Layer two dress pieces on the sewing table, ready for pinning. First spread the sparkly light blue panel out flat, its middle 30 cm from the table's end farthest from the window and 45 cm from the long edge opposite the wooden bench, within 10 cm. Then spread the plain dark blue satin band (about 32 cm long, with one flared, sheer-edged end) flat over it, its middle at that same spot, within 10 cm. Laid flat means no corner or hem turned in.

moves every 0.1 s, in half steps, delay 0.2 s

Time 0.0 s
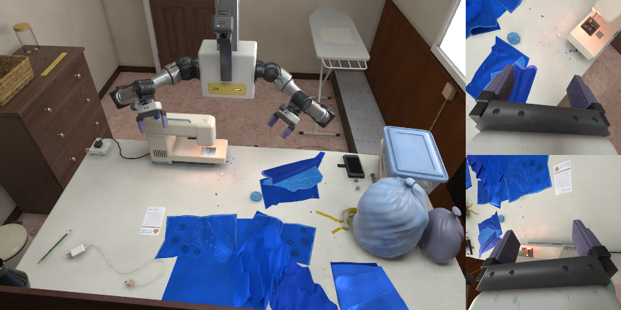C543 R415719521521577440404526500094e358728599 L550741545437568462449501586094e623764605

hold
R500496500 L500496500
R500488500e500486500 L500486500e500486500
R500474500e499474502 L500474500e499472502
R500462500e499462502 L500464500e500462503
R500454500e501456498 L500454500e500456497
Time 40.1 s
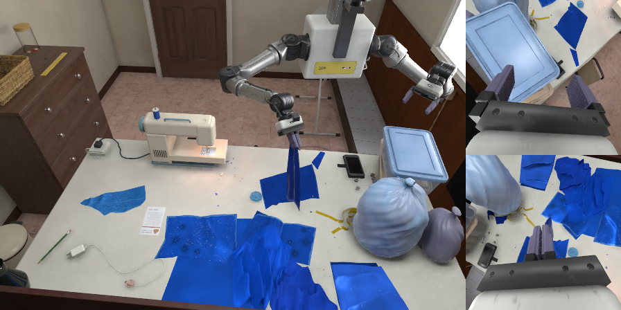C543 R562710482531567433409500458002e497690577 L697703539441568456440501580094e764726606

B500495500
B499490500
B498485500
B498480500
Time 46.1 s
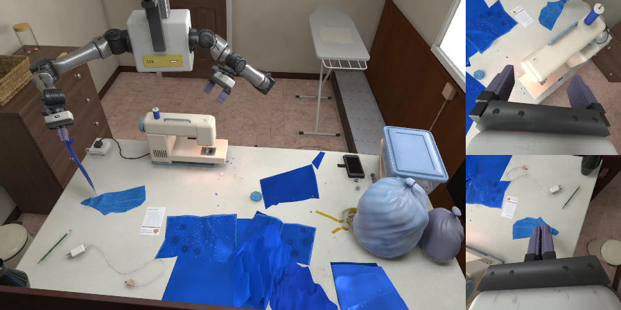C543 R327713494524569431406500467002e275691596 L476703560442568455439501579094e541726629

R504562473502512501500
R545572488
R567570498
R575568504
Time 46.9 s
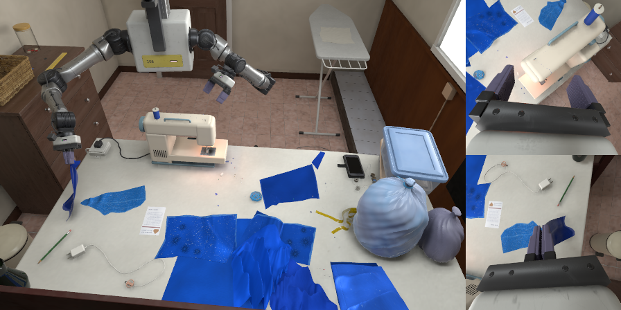C543 R332737486514570430402500480002e284702588 L476703560442568455439501579094e541726629

R574566503
R574568503
R577568502502498501500
R577568502
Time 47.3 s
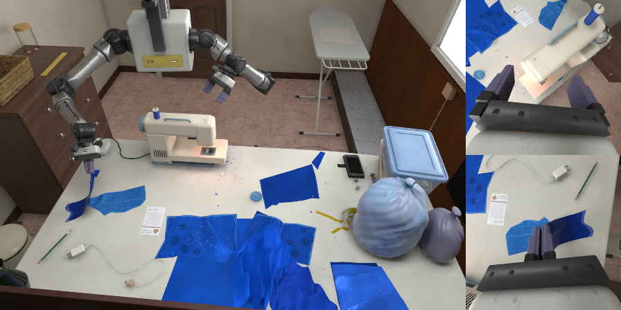C543 R349752486515571431402500479002e294710584 L476703560442568455439501579094e541726629

R574566503
R574566503500498500500
R574568503
R574568503
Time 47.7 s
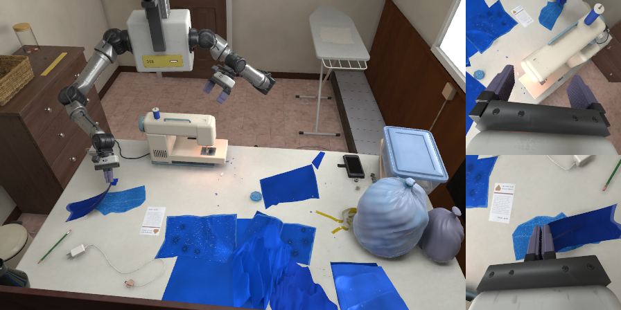C543 R365767487516571432402500478002e306719580 L476703560442568455439501579094e541726629

R574566503500498500500
R564558503
R552550502
R533542501502500501500
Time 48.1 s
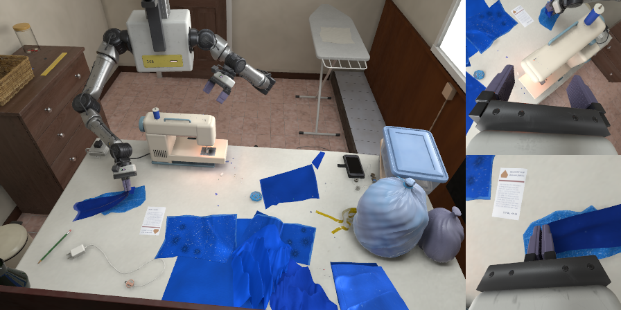C543 R382782487517572432403500477002e322727578 L476703560442568455439501579094e541726629

R519536501
R510532502
R508528503
R504516501
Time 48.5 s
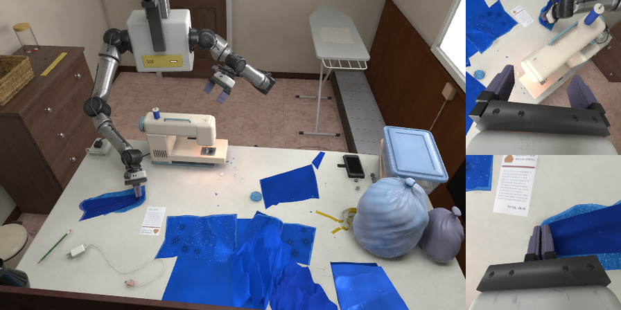C543 R390792487516572433403500476002e332732577 L476703560442568455439501579094e541726629

hold
hold
hold
R500502500500500500540
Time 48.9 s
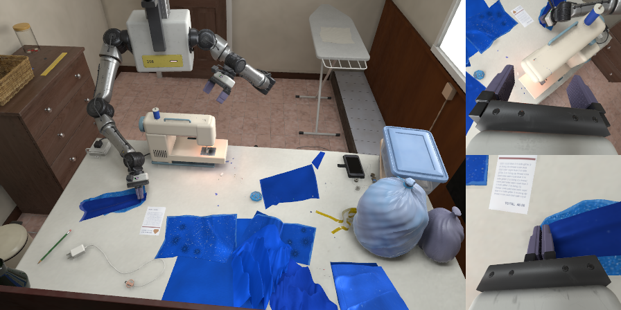C543 R391796488516572433403500476002e335733578 L476703560442568455439501579094e541726629

R500502500500500500540
R500502500500500500540
R500502500500500500540
R500502500500500500540
R499502502500500500538
hold
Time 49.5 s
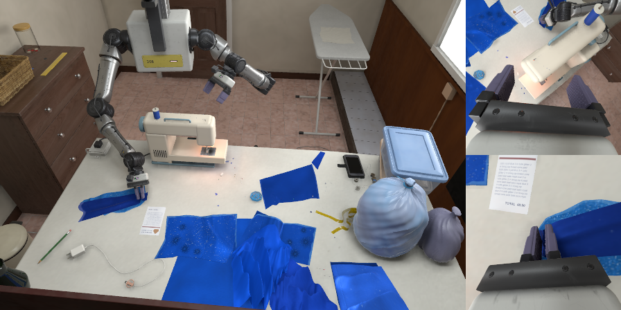C543 R391796488516572433403500476015e335733578 L476703560442568455439501579094e541726629

hold
hold
hold
R497498500
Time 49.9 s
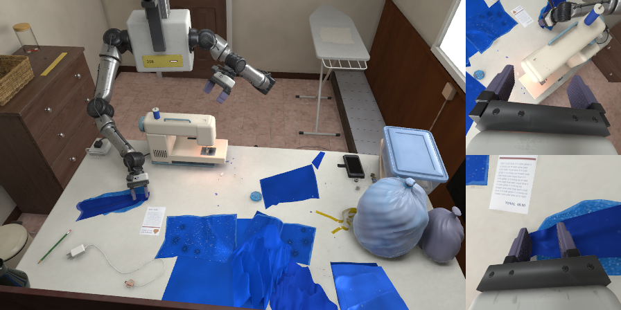C543 R391796488517572432403500476048e335733578 L476703560442568455439501579094e541726629

R499480502
R500454500
R494424498
R483408503500500500513
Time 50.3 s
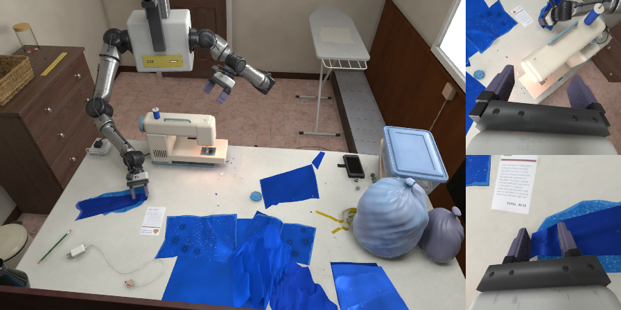C543 R391793488516572433403500476049e334732578 L476703560442568455439501579094e541726629

R465410512
R447420519501500498527
R434426525
R427430527500500500539
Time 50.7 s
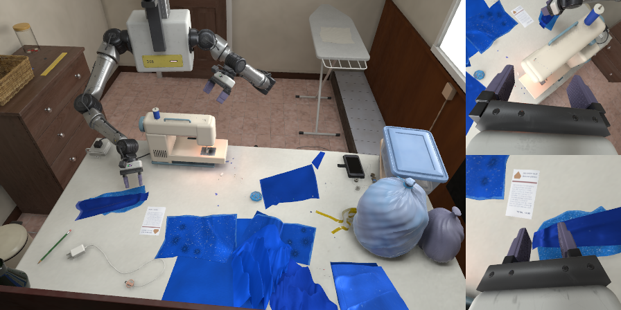C543 R386774490516572432403500476049e322726576 L476703560442568455439501579094e541726629

R428434526
R434440525500500500526
R449454518
R465468512
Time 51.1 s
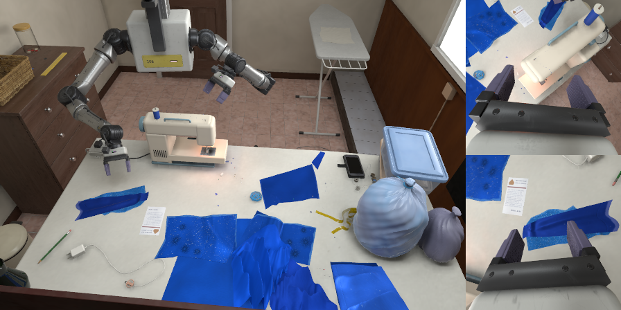C543 R371759495517572432403500476081e304718580 L476703560442568455439501579094e541726629

R484484506
hold
hold
hold
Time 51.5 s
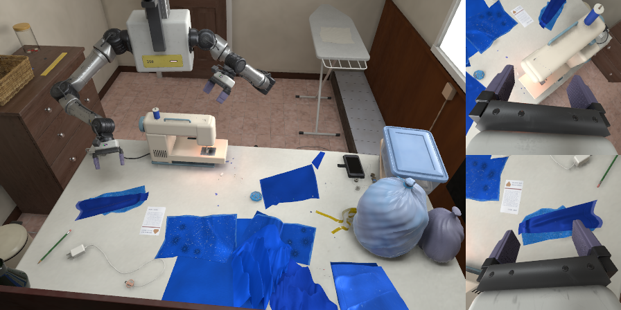C543 R364753498517572432403500476094e296713583 L476703560442568455439501579094e541726629

hold
hold
hold
hold
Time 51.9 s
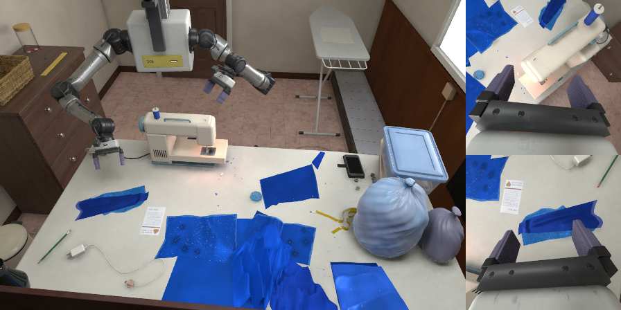C543 R364753498517572432403500476094e296713583 L476703560442568455439501579094e541726629

hold
hold
hold
hold
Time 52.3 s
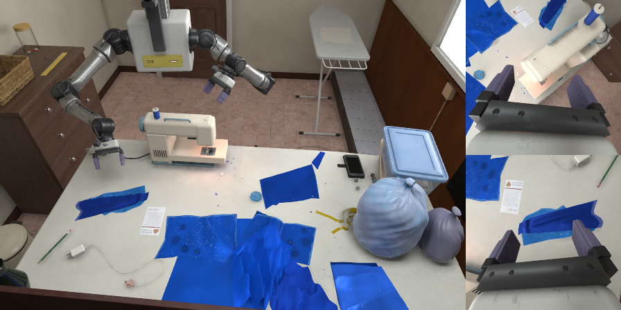C543 R364753498517572432403500476094e296714583 L476703560442568455439501579094e541726629

done
